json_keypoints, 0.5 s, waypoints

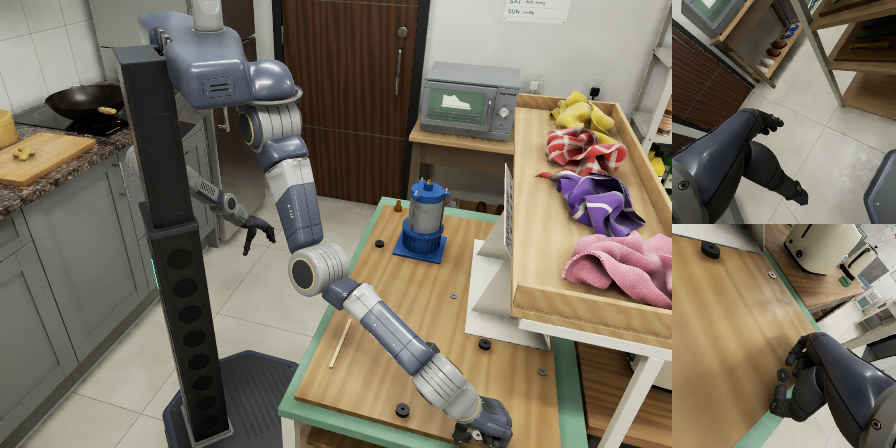R 289 -705 811, 0 0 -100, 97 -25 0, 18, tips 17 24 106, 17 70 107, 6 43 74, -10 40 66, -21 39 59. L 190 288 669, 0 0 -100, -96 -29 0, 96, tips 15 12 123, 21 -106 124, 4 -106 125, -13 -107 122, -28 -104 102. Base. Camera -230 -1092 1655, 39 75 -53, 89 -45 2
{"right": {"points": [289.0, -704.4, 930.5, 270.8, -699.8, 810.5, 307.2, -709.3, 810.5], "thumb": [16.7, 24.0, 106.5], "index": [17.1, 70.0, 107.0], "middle": [6.4, 43.2, 74.4], "ring": [-10.4, 40.0, 66.0], "little": [-21.1, 39.4, 59.3]}, "left": {"points": [190.2, 288.0, 789.2, 134.8, 270.9, 669.2, 245.7, 305.1, 669.2], "thumb": [15.0, 12.0, 123.1], "index": [21.1, -105.7, 124.2], "middle": [4.0, -106.2, 125.3], "ring": [-12.6, -106.9, 121.5], "little": [-28.2, -104.4, 102.2]}, "base": [0.0, 0.0, 0.000]}

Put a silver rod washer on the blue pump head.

{"right": {"points": [289.1, -704.7, 929.2, 275.3, -701.3, 809.2, 302.8, -708.4, 809.2], "thumb": [17.7, 28.5, 106.5], "index": [18.4, 61.5, 107.9], "middle": [6.4, 43.7, 73.9], "ring": [-10.1, 40.1, 65.5], "little": [-21.5, 39.5, 59.3]}, "left": {"points": [190.1, 288.0, 789.2, 134.7, 270.8, 669.3, 245.6, 304.9, 669.2]}, "base": [0.1, 0.1, 0.000]}
